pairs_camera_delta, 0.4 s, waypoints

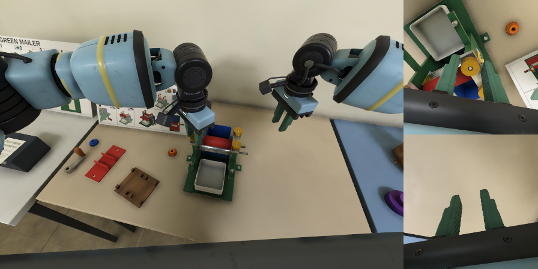R 239 -34 515, 0 64 77, -27 -74 62, 28. L -21 6 479, 0 64 77, -59 -62 51, 32. Base. Head -3 50. Camera 1347, 0 -64 -77

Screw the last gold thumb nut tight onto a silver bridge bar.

R: position x=+0 y=+1 z=+1 rotation rx=+0.0 ry=+0.5 rz=+0.5 | L: position x=+1 y=-1 z=+0 rotation rx=-0.1 ry=-33.5 rz=-41.2 | base forward=+0 left=+0 turn_left=+0.0
